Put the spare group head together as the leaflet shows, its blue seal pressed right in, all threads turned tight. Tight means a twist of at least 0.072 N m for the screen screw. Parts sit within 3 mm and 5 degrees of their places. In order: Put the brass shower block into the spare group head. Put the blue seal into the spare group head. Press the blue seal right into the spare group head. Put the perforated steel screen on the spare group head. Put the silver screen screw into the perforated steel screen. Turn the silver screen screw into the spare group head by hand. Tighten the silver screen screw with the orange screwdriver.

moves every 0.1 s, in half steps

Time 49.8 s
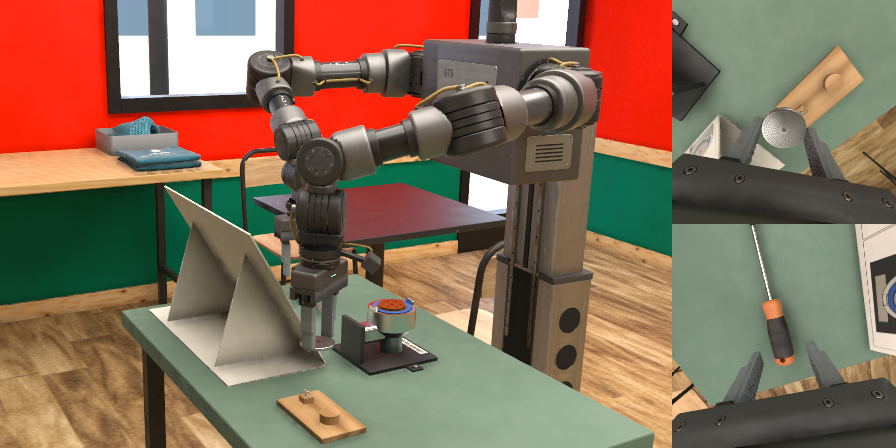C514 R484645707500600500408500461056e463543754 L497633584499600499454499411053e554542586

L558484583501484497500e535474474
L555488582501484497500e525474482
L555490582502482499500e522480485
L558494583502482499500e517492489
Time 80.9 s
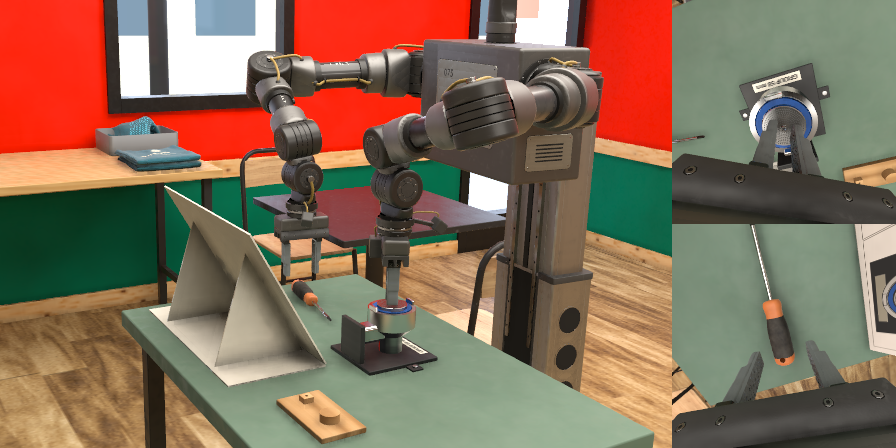C514 R484645708500600500408500461056e462543754 L528633632500600500506500400018e556540584

hold
hold
L502500499502518499500
L502500499500552500500
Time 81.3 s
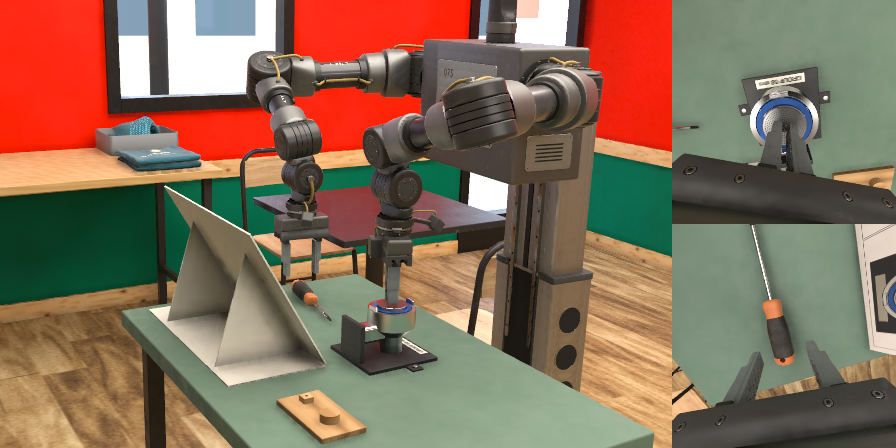C514 R484645708500600500408500461056e462543754 L528633632500600500511500401007e556540584

L502500499500588500500
L502500499500614500500e497492503
L502500499500626500500
L501500497500632500500
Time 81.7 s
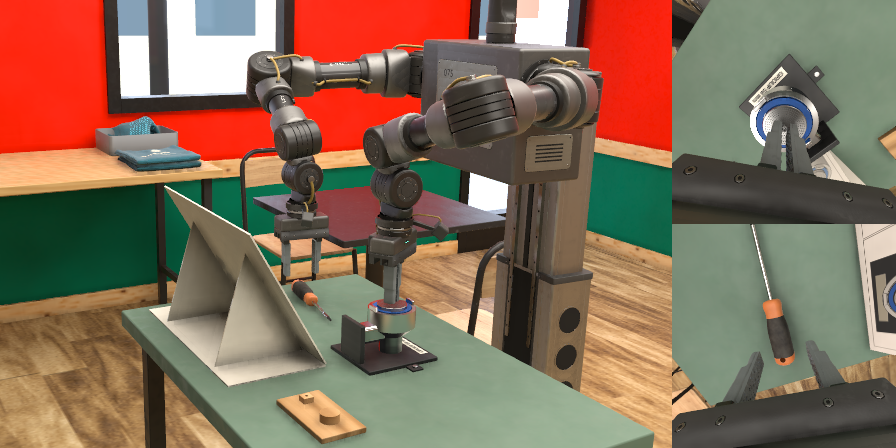C514 R484645708500600500408500461056e462543754 L528633632500600501444500417007e556539584

L501500497498632501500e495490504
L501500497498632501500
L499500496498634501500
L499500496498632501500e494490507
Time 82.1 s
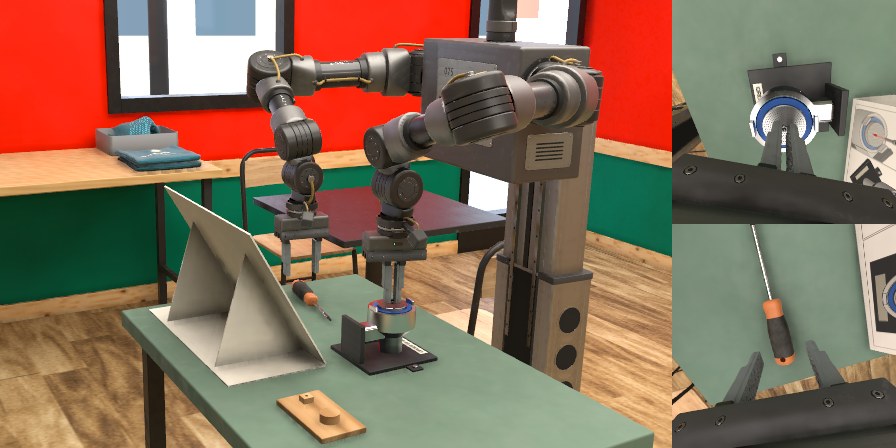C514 R484645708500600500408500461056e463543754 L529633632500600501400500492007e556538585

L499500496498634501500
L499500496498634501500
L497500497500634500500
L497500497500634500500e495486504
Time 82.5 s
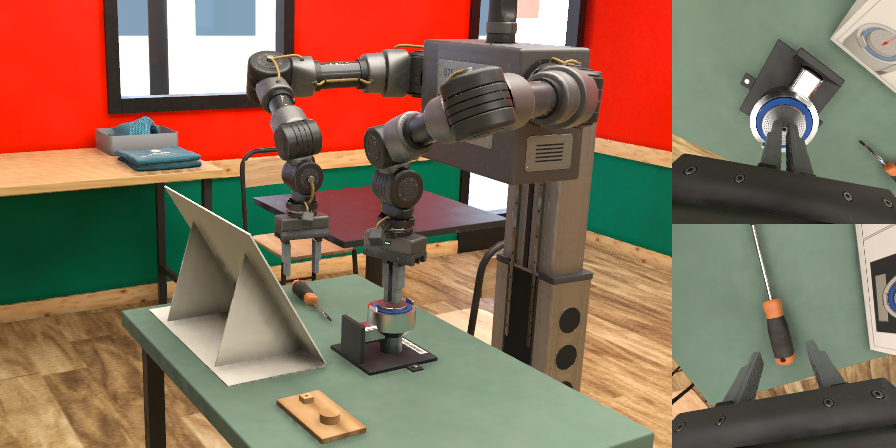C514 R484645708500600500408500461056e462543754 L529633632500600500431500573007e555536585

L497500497501634502500
L495500498499634503500
L495500498499632503500
L496500500501632502500e497488503
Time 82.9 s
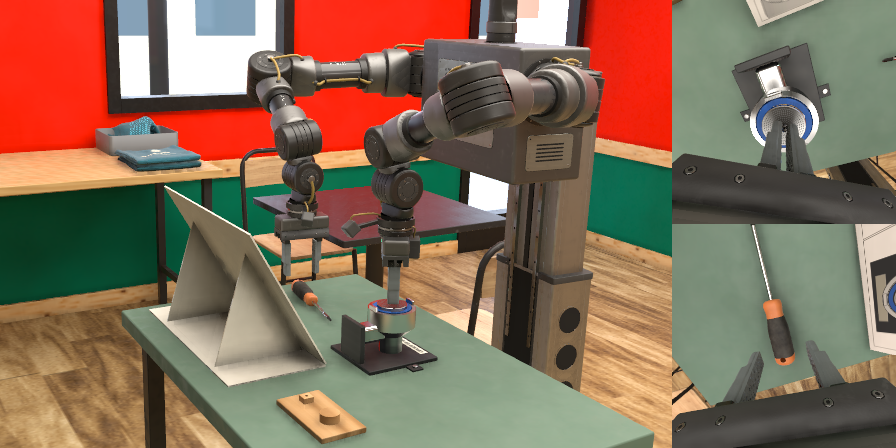C514 R484645708500600500408500461056e463543754 L529633632501600500514500599007e554534586

L496500500501632502500
L496500500501634502500
L496500501500634500500
L496500501500632500500e492486507
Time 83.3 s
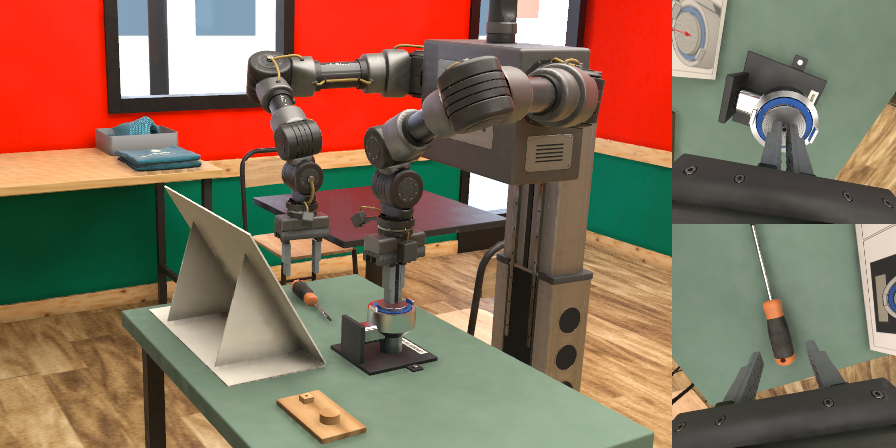C514 R484645708500600500408500461056e462543754 L529633632500600500586500550007e554533586

L496500501501632502500
L497500503501632502500
L499500503500628500500
L499500503500616500500
